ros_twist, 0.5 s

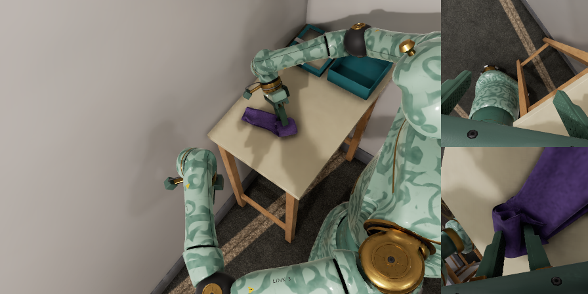R 442 -173 35, -47 37 -80, 62 -51 -60, 26. L 491 199 181, 0 0 -100, 41 -91 0, 110. Base. Camera 178 423 1161, 33 -33 -89, -87 -47 -15

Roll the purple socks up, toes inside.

right_twist: {linear: {x: 0.034, y: -0.029, z: 0.026}, angular: {x: 0.00, y: -0.01, z: 0.01}}
right_gripper: {position: 0.026}
left_twist: {linear: {x: 0.000, y: 0.000, z: 0.000}, angular: {x: 0.00, y: 0.00, z: 0.00}}
left_gripper: {position: 0.110}
cmd_vel: {linear: {x: 0.000, y: 0.000}, angular: {z: 0.000}}
